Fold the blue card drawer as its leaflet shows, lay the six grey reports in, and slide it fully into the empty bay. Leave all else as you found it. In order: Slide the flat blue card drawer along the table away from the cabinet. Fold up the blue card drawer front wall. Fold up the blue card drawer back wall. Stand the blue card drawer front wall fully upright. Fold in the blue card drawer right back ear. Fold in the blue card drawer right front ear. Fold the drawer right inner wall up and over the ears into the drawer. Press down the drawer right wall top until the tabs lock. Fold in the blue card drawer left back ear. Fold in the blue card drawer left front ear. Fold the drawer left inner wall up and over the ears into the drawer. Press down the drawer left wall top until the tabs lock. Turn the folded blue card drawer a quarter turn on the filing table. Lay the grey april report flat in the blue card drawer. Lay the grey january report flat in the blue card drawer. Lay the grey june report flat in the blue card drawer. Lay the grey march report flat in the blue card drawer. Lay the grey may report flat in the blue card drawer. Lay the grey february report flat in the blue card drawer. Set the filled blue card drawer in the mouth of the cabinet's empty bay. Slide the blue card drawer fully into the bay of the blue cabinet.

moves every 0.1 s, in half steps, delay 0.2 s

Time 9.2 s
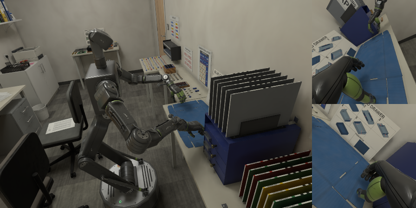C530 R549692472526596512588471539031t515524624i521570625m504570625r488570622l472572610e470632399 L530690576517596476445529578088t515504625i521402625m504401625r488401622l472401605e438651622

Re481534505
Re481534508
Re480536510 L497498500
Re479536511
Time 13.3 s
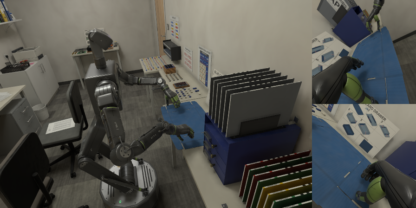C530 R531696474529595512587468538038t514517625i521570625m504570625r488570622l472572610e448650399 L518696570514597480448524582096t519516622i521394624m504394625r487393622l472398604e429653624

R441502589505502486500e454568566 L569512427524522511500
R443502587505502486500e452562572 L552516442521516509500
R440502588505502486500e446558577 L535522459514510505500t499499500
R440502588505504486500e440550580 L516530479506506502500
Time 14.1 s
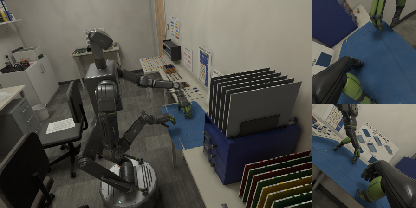C530 R507697512547586519580449532032t515523625i521570625m504570625r488570622l472572610e426675429 L536705551500600500463500593096t515512623i521394624m504394625r487393622l472399604e461650601

R495552506
R498534499 Lm499501501
hold
hold
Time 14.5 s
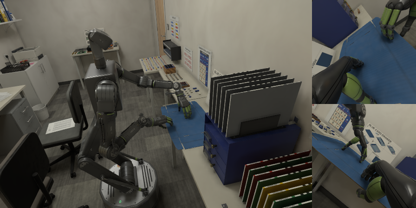C530 R504707517549585519579447531032t515523625i521570625m504570625r488570622l472572610e418678437 L536705551500600499463501593096t515512623i521394624m505393625r487393622l472399604e461651600

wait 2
R501498498
hold
R501498498
hold
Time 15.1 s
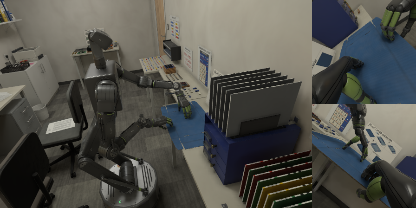C530 R504707517549585519579447531032t515523625i521570625m504570625r488570622l472572610e418678437 L536705551501600499464501593096t515512623i521394624m505394625r487393622l472398604e461651601

Lm498500500
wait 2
L497508500m498500501
L497514500
L497518500
L497524500
L499526502t501500500
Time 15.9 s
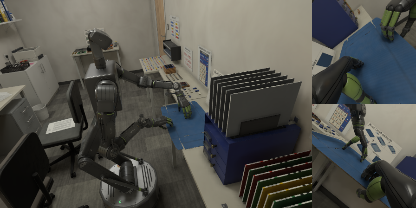C530 R504707517549585519579447531032t515523625i521570625m504570625r488570622l472572610e418678437 L536705551501600498464502593096t515512623i521394624m504394625r487393622l472398603e461651600

hold
Lt501498501
hold
Lm497498501
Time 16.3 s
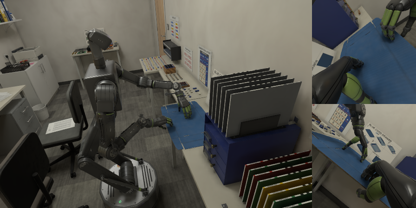C530 R504707517549585519579447531032t515523625i521570625m504570625r488570622l472572610e418678437 L537705551502600497464503593096t515514622i521394624m505395625r487393622l472398603e461651600

L496528502m497497501
R514500501e517502498 L496532502t500497500
R532500504
R534494506500498500500 L498534503m497496501
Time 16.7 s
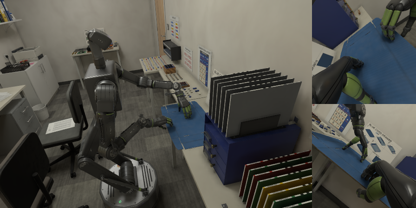C530 R504707517549585519579447531032t515523625i521570625m504570625r488570622l472572610e418678437 L537705551502600497464503593096t515514623i521394624m505395625r487393622l472397603e461651600

R518484503 L498536503t501496501
R510476500499502502500t500502499 Lt500495501
R510474500499504504500t500504499 Lt500494502
R516472502498504509500t499506499 Lt500493502m496496502
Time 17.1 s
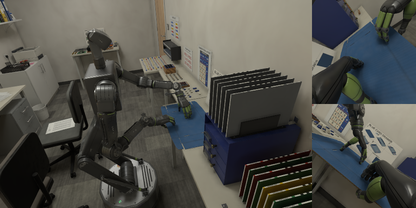C530 R509705518549585519579447532034t515520625i521570625m504570625r488570622l472572610e424678437 L537705551502600498464503593096t515514622i521394624m505395625r487393622l472397603e461651600

R526466505496504512500t499508499 Lt500492502
R536464505494506518500t500510499
R542468507492506524500t501512499 Lt500494501
R550476511491508528500t502513498 Lt500496501m499500501
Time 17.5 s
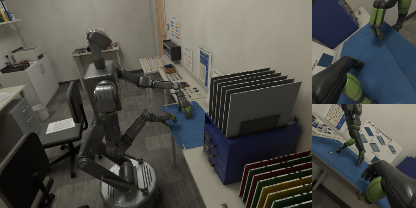C530 R512699518544589516583454530037t513518625i521570625m504570625r488570622l472572610e429679439 L537705551502600498464503593096t515513622i521394624m503392626r487393622l472397603e461651600

R553484513490508530500t502514498e586494546 Lm500501501
R553494513491506528500t503515498e591484533 Lm501502501
R553502510493506525500t504516498e588478523 Lm501503501
R544510509495506519500t504516498e569480515 Lm502503501
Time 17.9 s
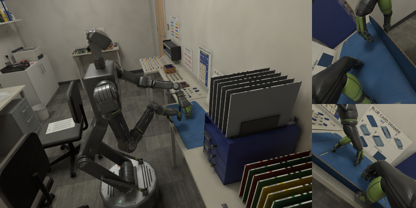C530 R520695519525597507593474527036t513518625i521570625m504570625r488570622l472572610e444679448 L537705551502600498463503593096t515512622i521394624m501390625r487393622l472397603e461651600

R532512507497504513500t504513498m500499500r500498500l500499500e547484511 Lm502504501
R515508504499504502500t503504499i500496500m500496500r500496500l500496500e514494501 L489538504m503504501
R494502498503506487500t502501499r500495500l500495500e481506488 Lm503505502
R471498492507506475500t501500500m500496500r500495500l501494500 Lt500495501m503506502
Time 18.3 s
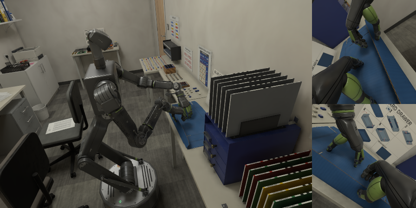C530 R527697520513599503596487524031t513523625i521570625m504569625r488569622l472572610e459675451 L537705550502600498463502593096t515513622i521394624m502390625r487393622l472397603e461651600

R449498488509508469500i500496500m500496500r500495500l501494500
R447506487506508469500t501500500m500496500r500495500l500494500 Lm503507503
R457516490505506474500i500496500m500496500r500495500l500494500 Lm503508503
R466522494504504478500i500496500m500496500r500494500l500494500
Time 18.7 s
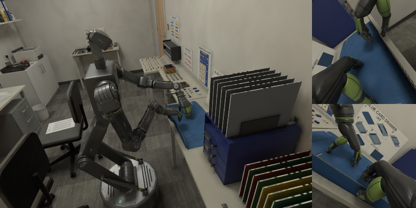C530 R520696519532595507593467519027t514522624i521564625m504564625r488563622l473564610e450677447 L538705551502600499463502593096t515513622i521394624m503390624r487393622l472397603e461651600

R469524494504504478500i500496500m500496500r500494500l500494500 Lm504510503
R478518496502502484500i500496500m500495500r500494500l500494500
Ri500496500m500495500r500494500l500495499 Lm504511503
R500502500i500496500m500495500r500499499 Lm504512503
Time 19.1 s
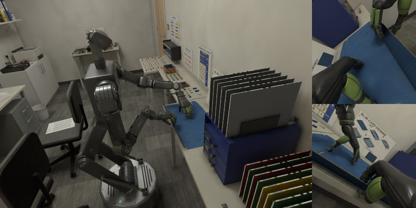C530 R513700517548587508586451515022t515522624i521560625m504559625r488556622l472557610e437679442 L538705551502600499462502593096t516512623i521394624m503390625r487393622l472397603e461651600

Ri500496500m500495500r500501499l500499500 Lt499495501
Ri500496500m500495500 Lm503513503
Ri500496500m500499500 Lt498495501
Rt500504500i500499500m500499499l500497500 Lm503514503
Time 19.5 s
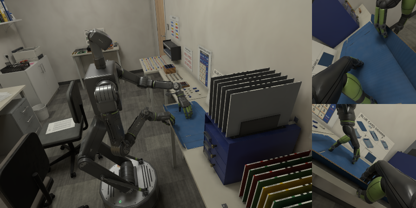C530 R512700517549587508585450515017t515522624i521555625m504554626r487555621l472553609e435679441 L538705551503600499462502593096t516513622i521394624m504390625r487393622l472397603e461651600

Rt501514498i500496498m500497498r500499500 Lm503515503
Rt502527493i499490495m500493497r500498499
Rt504536485i499484491m501490495r501496498 Lm504515503
Ri499485492r501496498 Lt498494501m504516503
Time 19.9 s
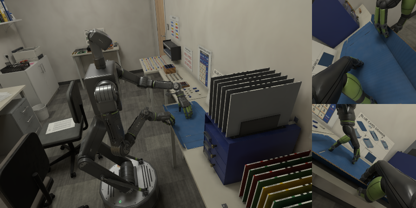C530 R512700517549587508585450515006t515530623i521551624m504552625r487555621l472551609e435679441 L538705550503600498462503592096t516513622i521394624m504391625r487393622l472397603e461651600

R502502501t504528486i500482491m501488494l501499500 Lt497494501
R502502501r500499500 Lm503517503
Ri500481492m500487494
Rt504528486 Lm504518503
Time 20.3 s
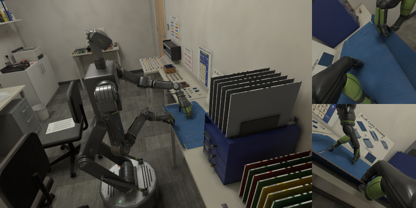C530 R512700517549587508585450515000t515538622i519549623m506550625r488551620l472550609e435679441 L538705550503600498462503592096t516513622i521394624m504391625r487393622l472397603e461651600

Rr500499500
Lm504519503
Lt497494501
Lm504520502
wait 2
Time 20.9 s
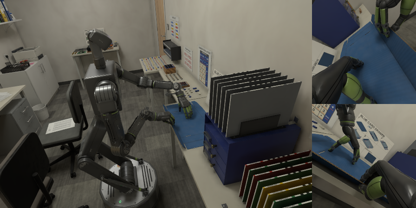C530 R512700517550586508585450515000t516537622i521548624m503549625r488551620l473549609e435679441 L538705550503600498462503592096t515513622i521394624m504392625r487393622l472397603e461651600

L487520507t497494501m503520503
L487492507
R492504504502498501500 L492472507504498505500
R479506507500494500500 L502460507502490504500t501502500m501507500
R464504510499490502500e493496487 L511462509499480504500t502504500m499490499
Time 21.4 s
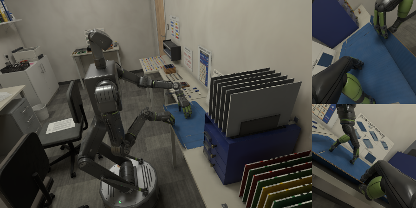C530 R512700518550586509585450515000t516537622i521548624m503549625r488551620l473549609e435679441 L536704551501600499462501593092t513508623i521394624m507408627r487393622l472397603e461651601

R453504512499490502500e488496486 L517476511498472506500m499486499
R452504513500492500500 L520486513495466506500t502502500m498485498
R451504515 L522488514495466506500m497491498
R453502515500500503500 L519490515497466508500
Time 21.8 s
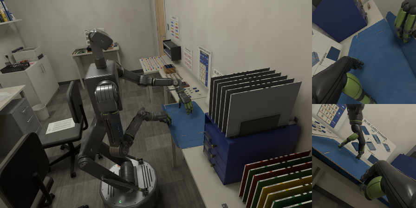C530 R505700520549586512584449521000t516537622i521549625m503548625r488550620l473549609e433679439 L540698553497600498447500585096t514512623i521394624m506400627r487393622l472397603e461649603

R460502512 L520488513496464505500
R475502509 L520488513496466505500
R488502503 L520488513498466506500
L521488512496466505500
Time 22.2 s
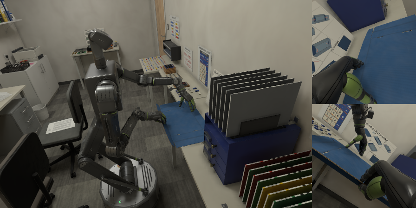C530 R496700523549586512584450521000t516536622i521548625m503548625r488550620l473549609e427679440 L544696556493600493426500567096t515512623i521394624m504394625r487393622l472397603e461648603

Rt502529486i498482490r500499500 L521488512496466505500
L520490513498466506500
L520488513496466505500
L520488513495466506500
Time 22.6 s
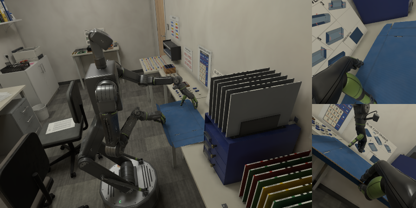C530 R496700524548587512584450521000t516536622i521548624m503548624r488550620l473549609e426679441 L549694559491599488411497546096t515512623i521394624m504394625r487393622l472397603e462648603

L520488513495466506500
L520488513498466506500
L520490513498466506500e512488494
L514492508498474503500
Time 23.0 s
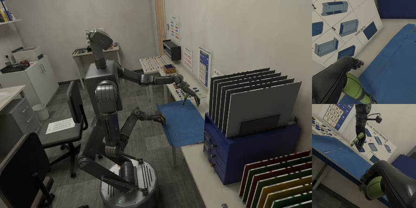C530 R496700524548587512584450521000t516536622i520548624m503548624r488550620l473549609e426679441 L554691562490598482403494521096t515512623i521394624m504394625r487393622l472397603e464647601

L505494504
L497498500500498500500
L497498500
hold
